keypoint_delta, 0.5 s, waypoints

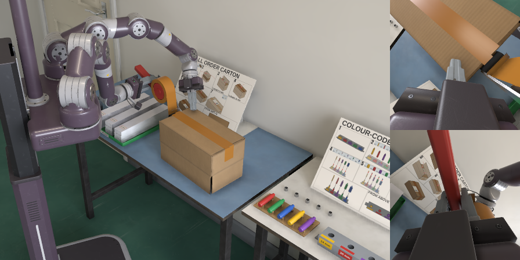R -182 993 1941, 76 0 65, 23 -94 -26, 26. L -3 1051 1816, 9 76 -64, -92 31 23, 0. Base. Camera 2014, 0 54 84, 100 0 0

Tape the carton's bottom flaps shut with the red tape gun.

R504501496507475492494524506 L499507499494502501502500499 B500500500
